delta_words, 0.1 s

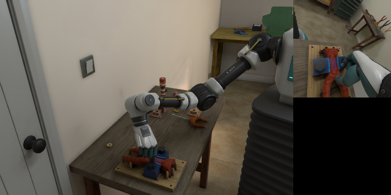R -15 667 808, -6 99 10, 42 12 -90, 21, tips 15 19 124, 16 68 125, 6 44 74, -10 40 66, -22 39 59. Base. Camera 755, -2 44 90, 100 4 0

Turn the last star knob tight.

R right 19 down 1 near 12 tipaway 0 open 5t500500500i500511501m500500499r500500500l500500500 B500500501
